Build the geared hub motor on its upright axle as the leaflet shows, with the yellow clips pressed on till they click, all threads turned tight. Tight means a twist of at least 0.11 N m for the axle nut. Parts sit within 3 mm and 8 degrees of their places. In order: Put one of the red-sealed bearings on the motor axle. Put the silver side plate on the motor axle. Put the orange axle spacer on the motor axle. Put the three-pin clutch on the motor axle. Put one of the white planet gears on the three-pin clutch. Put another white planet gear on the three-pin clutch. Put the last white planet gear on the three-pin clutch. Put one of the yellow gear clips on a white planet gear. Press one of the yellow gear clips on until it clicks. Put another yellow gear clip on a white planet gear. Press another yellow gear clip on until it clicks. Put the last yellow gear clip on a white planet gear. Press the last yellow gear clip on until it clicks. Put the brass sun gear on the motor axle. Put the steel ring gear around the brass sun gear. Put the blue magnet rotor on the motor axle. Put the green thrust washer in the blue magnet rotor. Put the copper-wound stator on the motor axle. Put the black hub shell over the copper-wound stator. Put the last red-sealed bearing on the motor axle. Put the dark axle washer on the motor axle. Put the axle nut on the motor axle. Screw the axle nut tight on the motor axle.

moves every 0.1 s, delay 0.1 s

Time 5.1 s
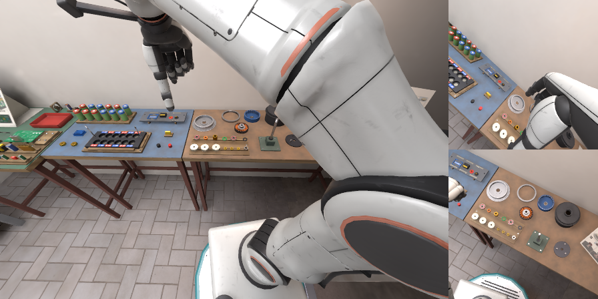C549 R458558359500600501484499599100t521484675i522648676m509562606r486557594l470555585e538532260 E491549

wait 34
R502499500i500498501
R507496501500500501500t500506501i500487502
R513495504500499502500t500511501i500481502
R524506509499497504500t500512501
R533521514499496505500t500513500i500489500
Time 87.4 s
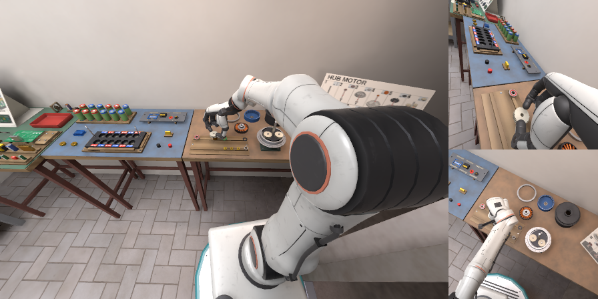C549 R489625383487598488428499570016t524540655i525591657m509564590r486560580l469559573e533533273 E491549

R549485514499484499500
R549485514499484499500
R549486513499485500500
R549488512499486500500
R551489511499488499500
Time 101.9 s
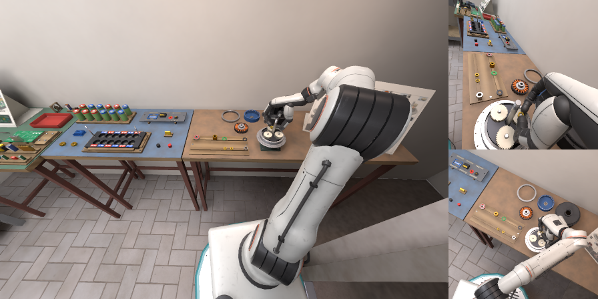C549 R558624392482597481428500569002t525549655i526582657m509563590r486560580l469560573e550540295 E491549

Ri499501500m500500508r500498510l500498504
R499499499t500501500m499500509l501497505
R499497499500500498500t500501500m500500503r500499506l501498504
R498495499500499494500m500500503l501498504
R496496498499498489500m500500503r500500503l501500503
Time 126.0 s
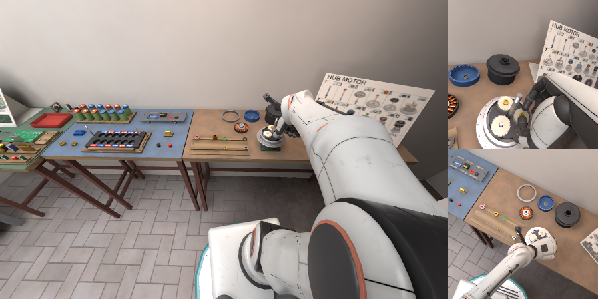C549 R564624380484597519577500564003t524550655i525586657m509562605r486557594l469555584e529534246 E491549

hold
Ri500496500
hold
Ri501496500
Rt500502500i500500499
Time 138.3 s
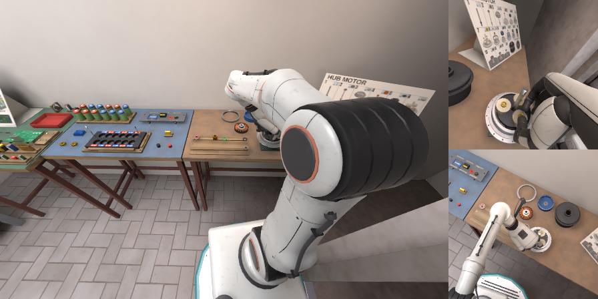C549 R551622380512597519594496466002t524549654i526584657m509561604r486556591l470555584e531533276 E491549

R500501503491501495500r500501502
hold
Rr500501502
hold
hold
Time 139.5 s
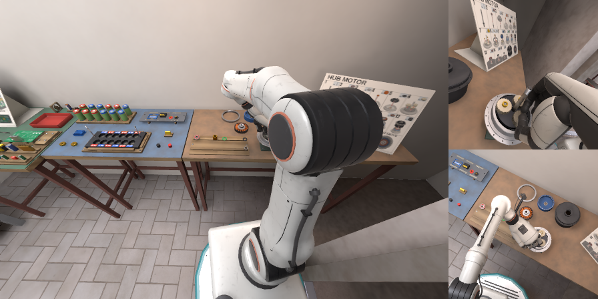C549 R551622380517598509593487465000t524555655i526579657m509562605r486557594l470555585e529535284 E491549

Rt500504500
R501501499t500501499i500497498r500500499
R500503499t500502498i500496498m500500496r500500496l500500496
R498505498t500501499m500500495
R498507498t501504499i501495498m500500495r500500496l500500496
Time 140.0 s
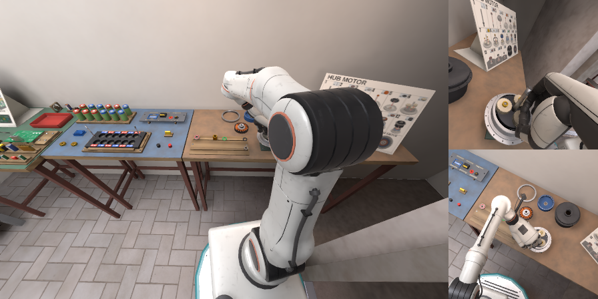C549 R551623380517598509593487465000t524557654i526575657m509562604r486557593l470555583e529535284 E491549

R498509498t502509496i502491495m500500496r499501496l501501497
R499511499500500500500t502514493i503486492m500500496r499500496l501501497
R501514499m500500496r500501496l501501497
R503517500i502487494m500500496r500501496l501501497
R503520500m500500496r500501496l500501497
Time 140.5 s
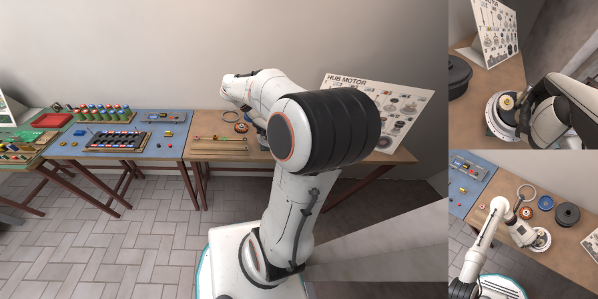C549 R550625380518598511593487465000t524558653i527573654m509562596r486557586l470557577e529535285 E491549

R504521500m500500496r500501496l500501497
R504521500m500501496
Ri499489497r499502498l500501498
Rm500502498r499502498l500501499
hold
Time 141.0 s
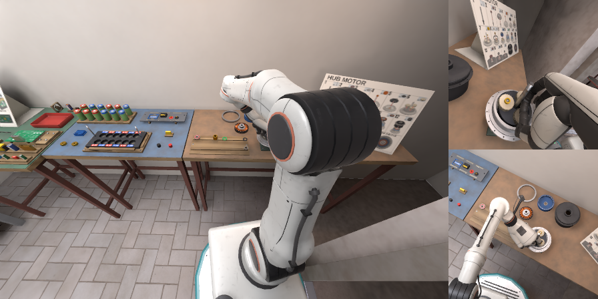C549 R551626381518598512593487465000t525558651i530572652m509563590r486559581l469558573e529535285 E491549

R503517499r500501499
R502512499
R501506498
R501501498
R502497499
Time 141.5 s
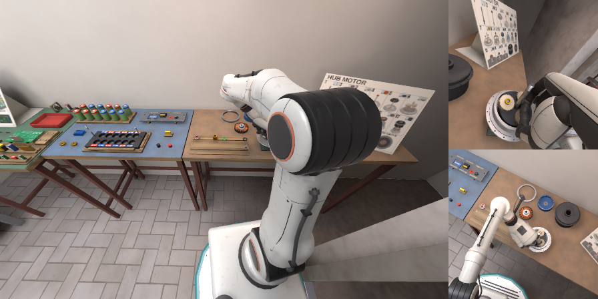C549 R550625380517598511593487466000t524558652i529572653m509564589r486561580l469559572e529535284 E491549

R504493500i501488494
R504492501
hold
Rt503514493
hold
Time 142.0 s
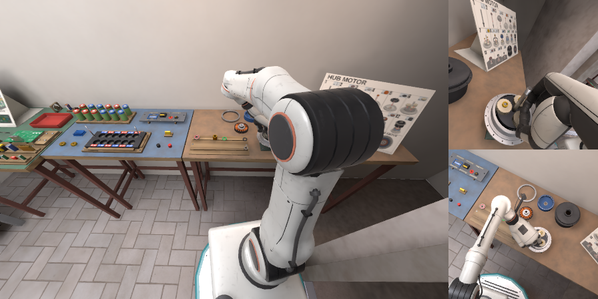C549 R551622380517598510593487465000t523558654i527572655m509564589r486561580l469559572e529535284 E491549

hold
R500499498504500503500t503513494i502489494
R501498497509499505500t502506496i501497497m500500503r500499502l501499502
R501497496511499506500t501495499i499508500m500499507r500498506l501498504
R501498496510499506500t500488501i498515501m500498514r500498508l501497510
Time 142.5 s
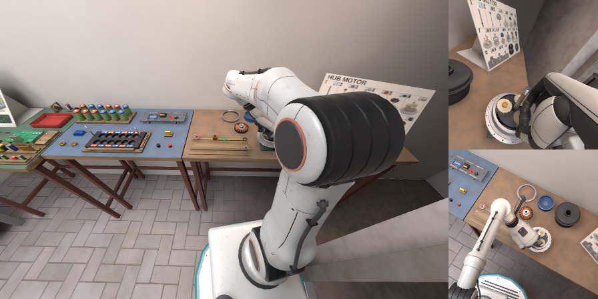C549 R551622380513598518594494465000t524557653i527574655m509564591r486560581l469558574e530534280 E491549

R501499497l501498509
R501501498502499501500t500493501l500499506
R500505500m500500503r500500503
R500507500t501500500l501500502
Rr500500503l501500501
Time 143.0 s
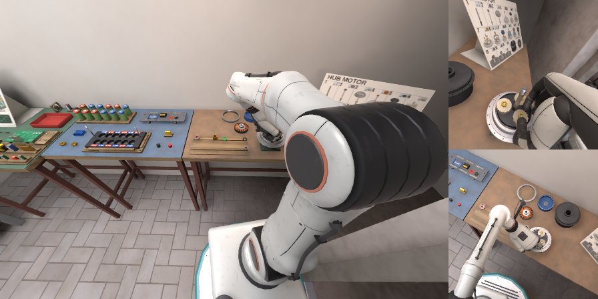C549 R551623380508596525594501467008t524546654i525588656m509562604r486558590l469555584e532533273 E491549

R501501499r500500503
Rt500501500r500499502
Rr500499502
Rt500502500i500499500
Rt500504500i500497500
hold
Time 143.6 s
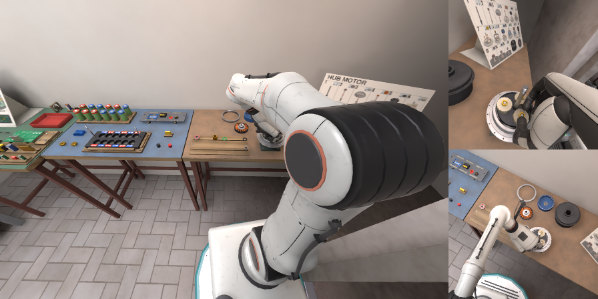C549 R551624380508596525594501467006t525548654i525587657m509562605r486557594l470555585e532533273 E491549

Rt499503500i500497500
Rt500498500i501497500
Ri501497500
Ri500497500
Ri500497500
Ri500497500
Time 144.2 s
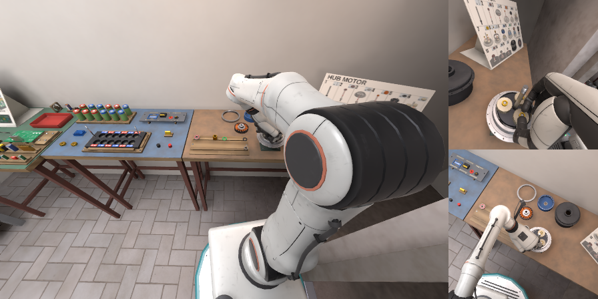C549 R551624380508596525594501467003t525548654i526582657m509562605r486557594l470555585e532533273 E491549

Ri500497500
Rt500501500i500501500
Rt500503499i500500498m500500499r500500499l500500499
Rt500504499i500498498m500500496r500500496l500500497
Rt500504499i500497499m500499495r500500496l501500496
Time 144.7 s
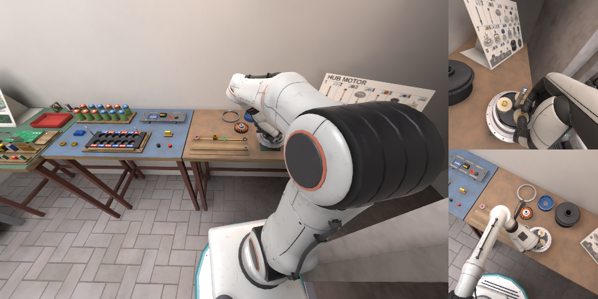C549 R551624380508596525594501467000t525550654i526580656m509562604r486557593l470555584e532533273 E491549

Rt500504499i500497499m500500495r500500496l501501496
Rt501505498i501496498m500500495r500500496l501501496
Ri501495498m500500496r500500496l501501497
R500499500m500500496r500501496l500501497
R500498500m500500496r500501496l500501497
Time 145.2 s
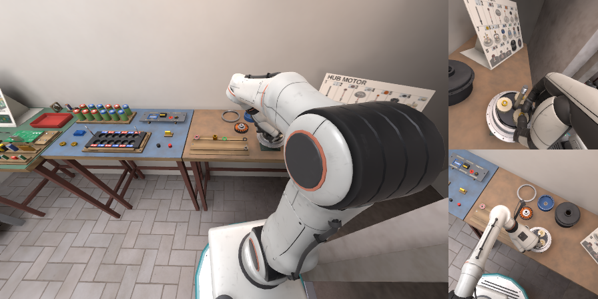C549 R551624380508596525594501467000t525550654i526580656m510562596r486557586l470557578e532533273 E491549

Rt500506498i501494498m500500496r499501496l500501497
Rm500501496r499501496l500501497
hold
Ri501494497m500502498r500502498l500501498
hold
R500497499
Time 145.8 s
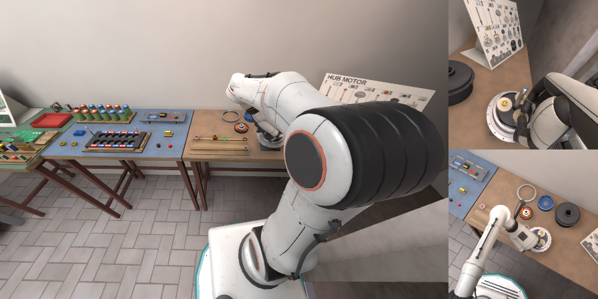C549 R551624380508596525594501467000t525550655i526579657m510563590r486559580l469559573e532533273 E491549

R500495499r499502499
R500495499
hold
hold
hold
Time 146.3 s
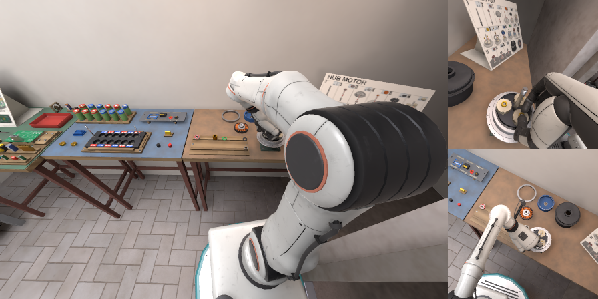C549 R551623380508596525594501467000t525551655i526579657m510564589r485561579l469559572e532533273 E491549

hold
hold
R500501499
R500504499
hold
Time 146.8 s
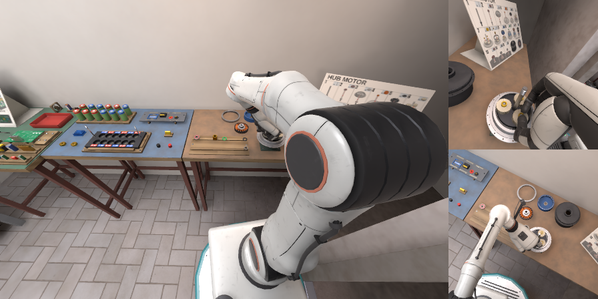C549 R551623380508596525594501467000t524551655i526579657m510564589r485561579l469559572e532533273 E491549

R501501500
hold
hold
Rt500503499i500497499
Rt500500501i500499500
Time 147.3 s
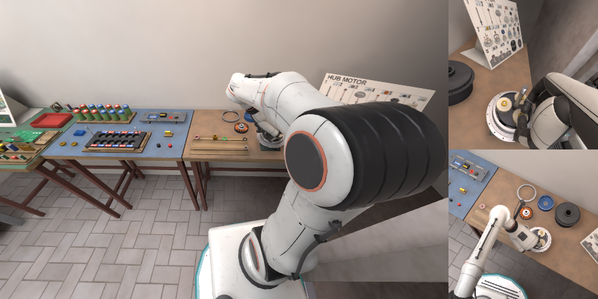C549 R551624380508596525594501467000t524550655i526579657m510564589r485561579l469559572e532533273 E491549

Rt500499500i500501500
Rt500498500i500502500
Rt500497500i500503500
Rt500493500i499509500m500498506r500499502l500499502
Rt500496500m499497510r500497509l501497508
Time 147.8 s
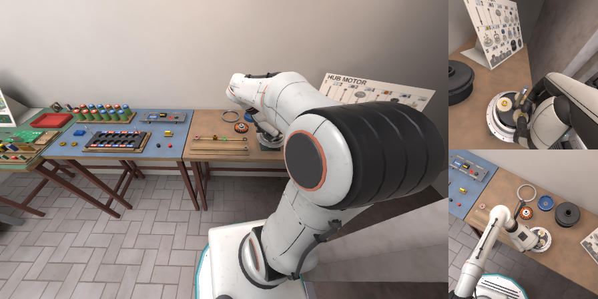C549 R551624380508596525594501467004t524548655i526582657m510564590r485561579l469559572e532533273 E491549

Rm499498511r500498506l501498505
Rm499500508l502497505
Rm500500503r501498505l501498504
R497494500m500500503
R491486501m500500503r500498504
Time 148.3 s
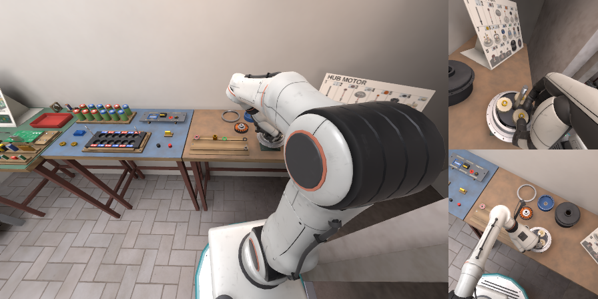C549 R551624380508596525594501466010t524544655i525589657m509561602r486557589l470554581e532533273 E491549

R479483504500499500500r499500503l500501502
R462488506m500501501
R449495508499498500500r500501502l500501502
R446501510500497500500
R446506510500497500500
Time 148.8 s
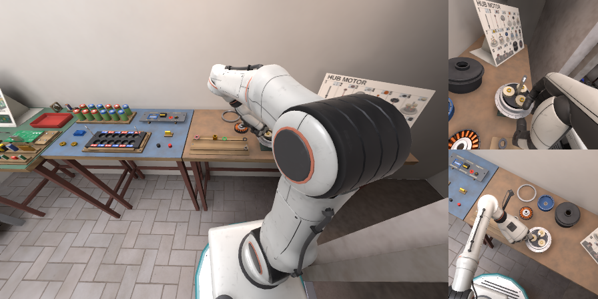C549 R532618383508597525595500469010t524544655i525589657m509562605r486557594l469556584e529533277 E491549

R446509509500497501500
R444511509500497501500
R446512509500497501500
R447516509500497501500
R448520508500497501500
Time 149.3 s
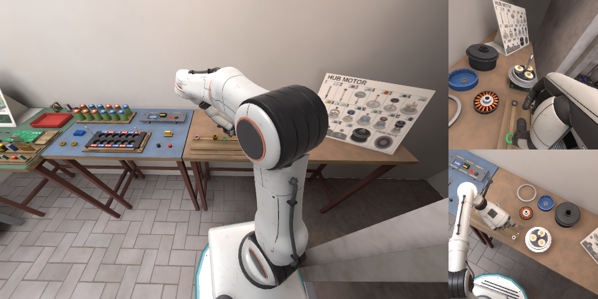C549 R503623388508596525596499473010t524544655i525589657m509562605r486557594l469556585e519537289 E491549

R457523506500497501500
R472524504
R485520502
R495510500
hold
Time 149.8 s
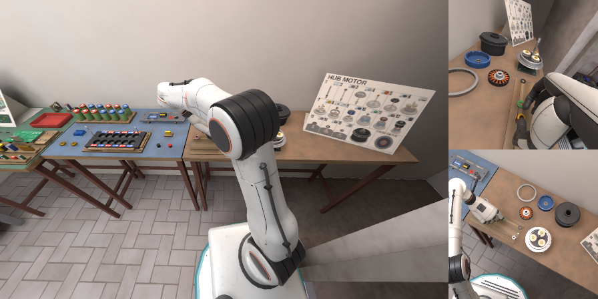C549 R486635390508597525597499475010t524544655i525589657m509562605r486557594l469556585e508544298 E491549

hold
R502498499500499501500
hold
R502501499
R504506497500500501500
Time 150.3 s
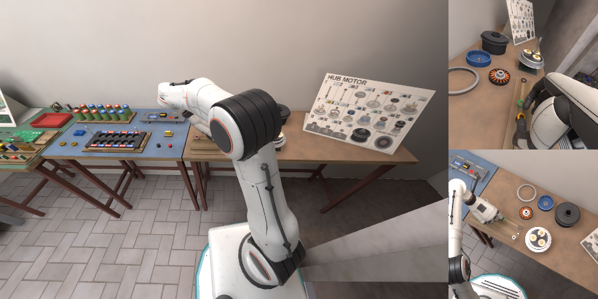C549 R486634390506597525597500476010t524544655i525589657m509562605r486557594l469556585e508543298 E491549

R504508497
R503507498
R502505499
R501503499
hold
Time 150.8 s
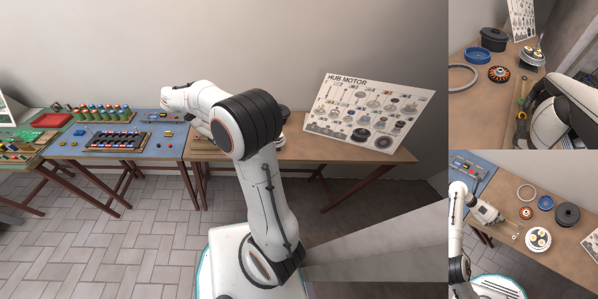C549 R487638389506597525597501476010t524544655i525589657m509562605r486557594l469556585e508543298 E491549

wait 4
R502498499
hold
hold
hold
Rt500505500i500495500
hold
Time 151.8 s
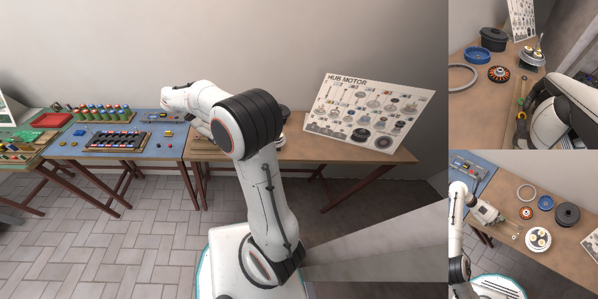C549 R487638389506597525597501476010t524544655i525589657m509562605r486557594l469556585e509543298 E491549

Ri500495500
Rt500503499i501494499
Rt500503499
Rt500499499i500499499
Rt501502498i501497498m500500499r500500498l501500499
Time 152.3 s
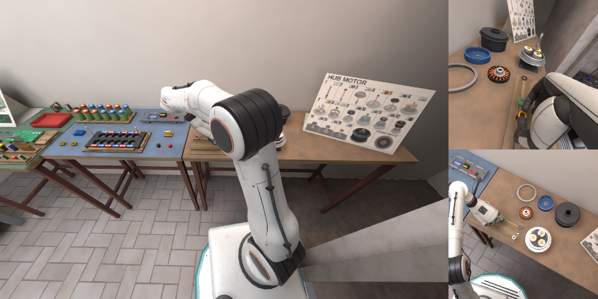C549 R487638389506597525597501476003t524549655i526584657m509562605r486557594l469556585e508543298 E491549

Rt501505497i501494497m500500495r500500496l501501496
Rt501507497i501493497r500500496
Rm500500495r500500496l501501496
Rt501508497i501492497m500500496r500500496l501501497
Rm500500496r500501496l501501497
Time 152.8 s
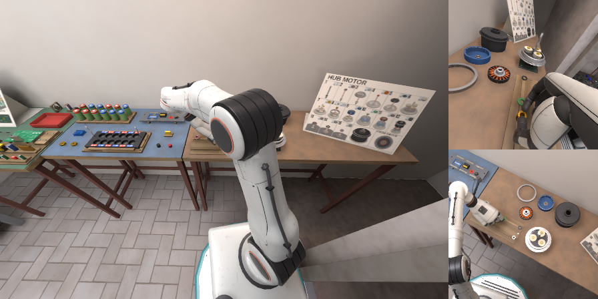C549 R487638389506597525597501476003t524548655i526583657m509562599r486557589l470557580e508543298 E491549

Rm500500496r500501496l500501497
Rm500500496r500501496l500500497
Rm500500496r500501496l500501497
R504492499m500501496r499501496l500501497
R510479498
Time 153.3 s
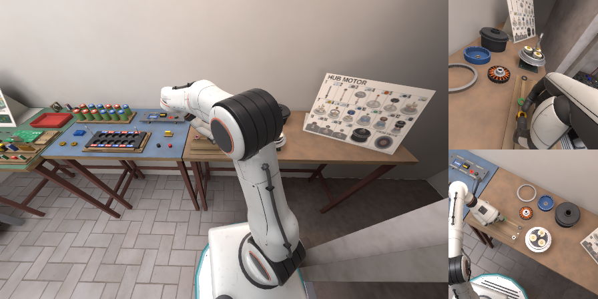C549 R487638389506597525597500476003t524548655i525583657m509562592r486558582l470559575e509543298 E491549

R521468498m500502498r499502498l500501498
R533463497
R542463495
R545465495
R548467495
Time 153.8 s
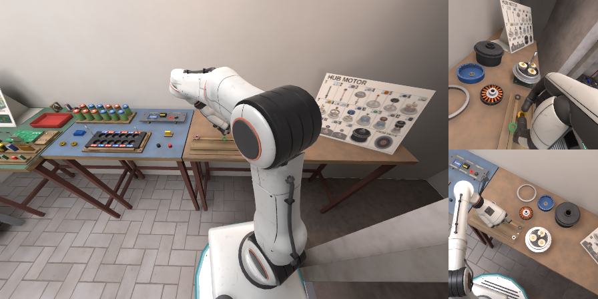C549 R502621388505597525597501477004t524548655i525583657m509564589r485560580l469560572e517538290 E491549

R549468495
R549470495
R549472495
R550473495
R552474495
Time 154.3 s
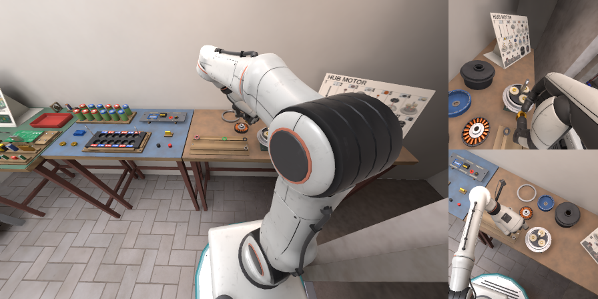C549 R528605386504597525597502477004t524548655i525583657m509564589r485560580l469560572e528534277 E491549

R553476495
R553479494
R547487495
R533500496
R520507498
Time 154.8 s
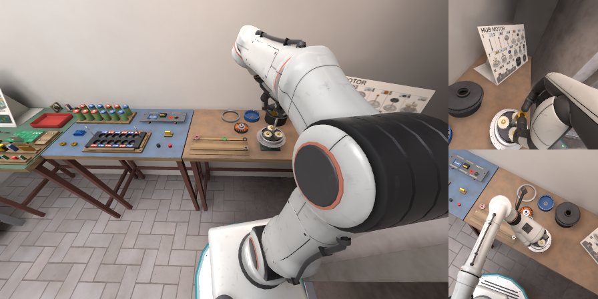C549 R555595383504597525597502477004t525548655i525583657m509564589r485560580l469560572e533532268 E491549

hold
hold
hold
hold
hold
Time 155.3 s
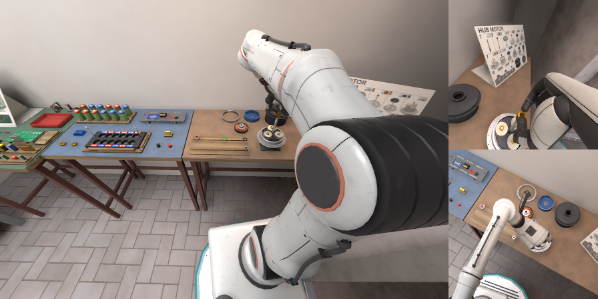C549 R558596383506597525597500476004t525548655i525583657m509564589r485560580l469560572e533532267 E491549

hold
R500500500
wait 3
R500504500
R499509500
R499510500
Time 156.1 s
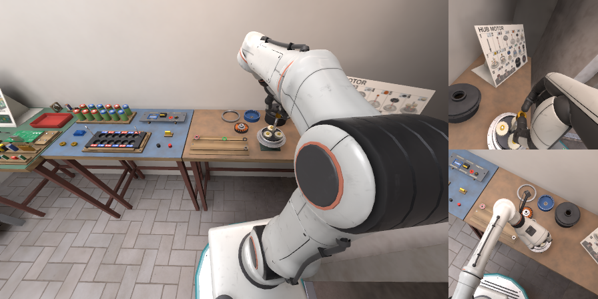C549 R558598383506597525597500476004t525548655i525583657m509564589r485560580l469560572e533532268 E491549

R500509500
R501513500
R501520499
R500527499
R500532499
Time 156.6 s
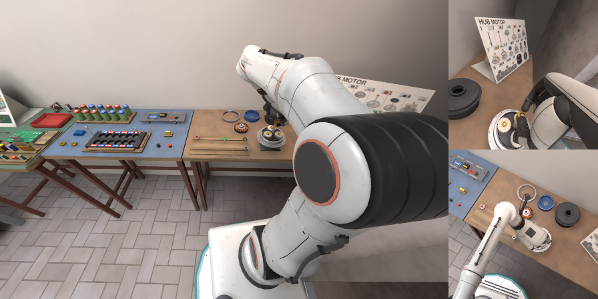C549 R558607383506597525597500476004t524548655i525583657m509564589r485560580l469560572e533532269 E491549

R500532499
R500529499
R500521499
R501513499
R501506499
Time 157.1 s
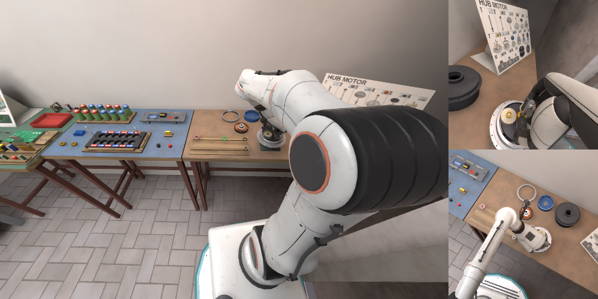C549 R558622383506597525597500476004t525548655i525583657m509564589r485560580l469560572e533533272 E491549

hold
hold
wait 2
Rt500506498i501494497
Rt500502499i500498499
Rt500499500i500501500
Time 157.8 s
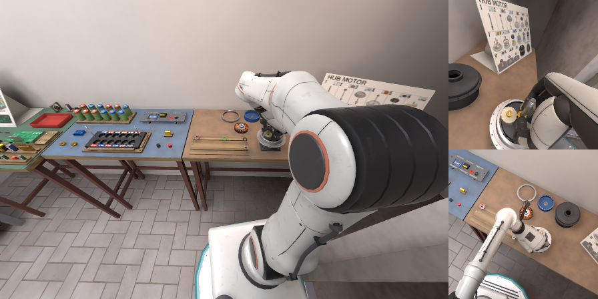C549 R558623383506597525597500476004t524548655i525583657m509564589r485560580l469560572e533533272 E491549

Rt500498500i500502500
Rt500497500i500503500
Rt500496500i499505500m500499505r500499502l501498503
Rt500499500m500499508r500499505l500498504
Ri500502499m500500508r500499505l501497508
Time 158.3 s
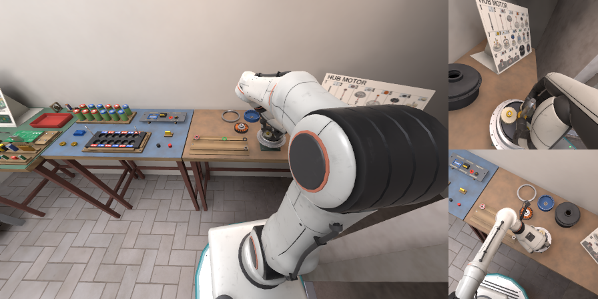C549 R558623383506597525597500476009t524545655i525586657m509564591r485560580l469559573e533533272 E491549

R500498500m500500508r500498509l500499505
R500494500m500500503l500501504
R500489499m500500503r500499506l501500502
R500487499m500500503l501500502
R500488499r500500502
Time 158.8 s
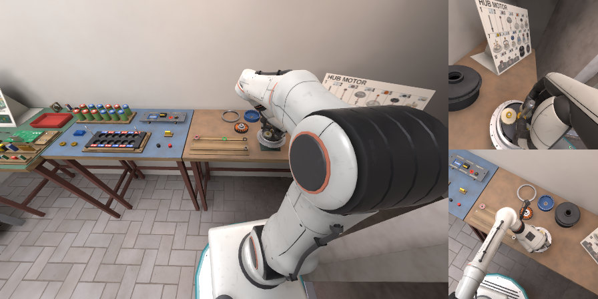C549 R558620384506597525597500477009t524545655i525588656m509563601r486557592l469557581e533533271 E491549

R500493500m500500502l500499502
Rm500499502
hold
Rl501499501
R501497499t500497499i499503500
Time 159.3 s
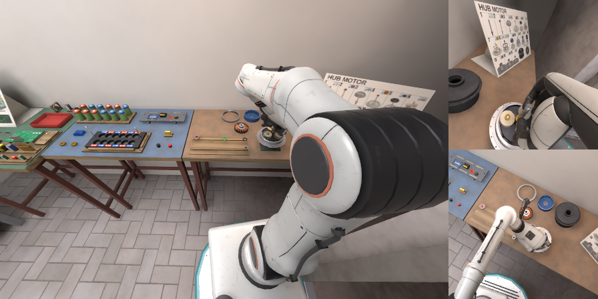C549 R557617384506597525597500476009t524545655i525588656m509562605r486557594l469556584e533533271 E491549

R501485499t500491499i499508500
R500472501501499500500t499487501i498513501
R496464505500496501500t496485511i497515511
R491465510499493501500t497486518i498516521
R484471518499491500500t499484518i499515517
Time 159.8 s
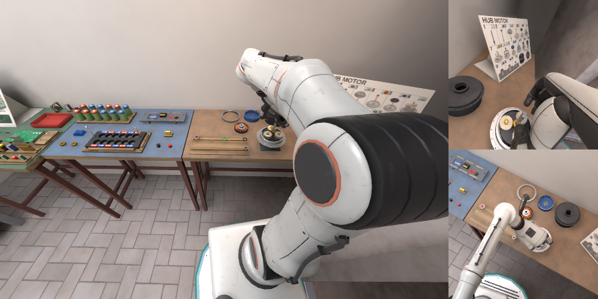C549 R556605385504597525598501480034t522529662i522606665m509562605r486557594l470555584e533532269 E491549

R478481525499491500500t501484510i500512507
R472492533500490500500t501484504i500515502
R468502538500489500500t502482501i500518501
R467510539500488500500t501482500i500518500
R466515540500487500500t499487500
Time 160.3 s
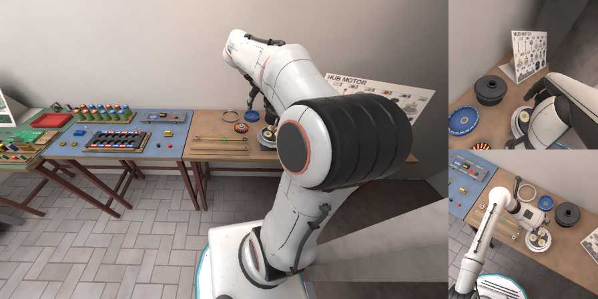C549 R542599401500597524600500499075t523501677i521634679m509562605r486557594l470555584e531534278 E491549

R467519538500486500500t498493500i500505500
R468522538500486501500
R469525537501487501500
R470527536501487501500
R470529535501487501500
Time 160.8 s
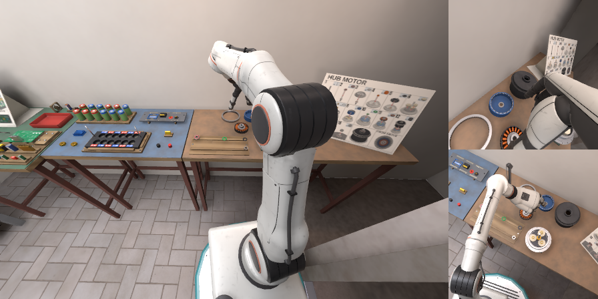C549 R524610421495598521597500522090t521491677i521642678m509562605r486557594l470555584e525539295 E491549

R471530534501487501500
R473533533501488500500
R476535531501489500500
R483533523501491501500
R490527514501493501500
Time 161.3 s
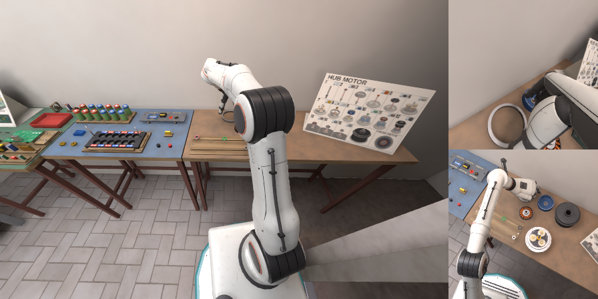C549 R509628439492598518590500543089t521491677i521642678m509562605r486557594l470555584e519547310 E491549

R496517506
hold
hold
hold
hold
